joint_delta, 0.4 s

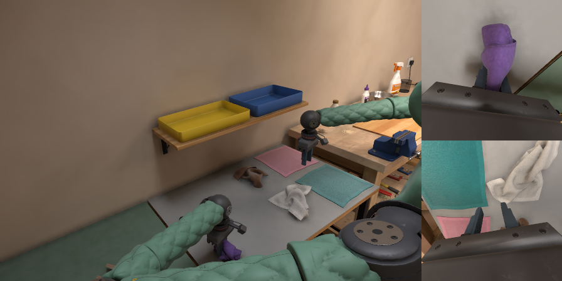R joints 92 65 -97 121 88 -85 47, 651 -321 170, 0 0 -100, -17 99 0, 40. L joints 75 59 -96 126 72 -79 87, 588 244 20, 1 -1 -100, -31 95 -1, 19. Torso joints 648. Camera -49 678 856, 75 -50 -43, -57 -82 -6

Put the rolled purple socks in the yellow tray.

R501501500503500500501500 L505513504528504488514491
